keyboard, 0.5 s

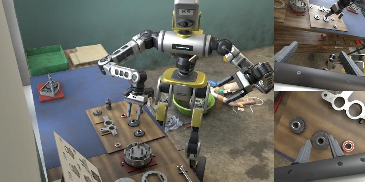R -32 952 1278, -15 94 -30, -89 0 45, 45. L 404 794 1244, -82 57 1, -10 -16 98, 110. Base. Camera 1864, -1 53 85, 100 2 0

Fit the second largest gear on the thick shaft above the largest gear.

R> f24
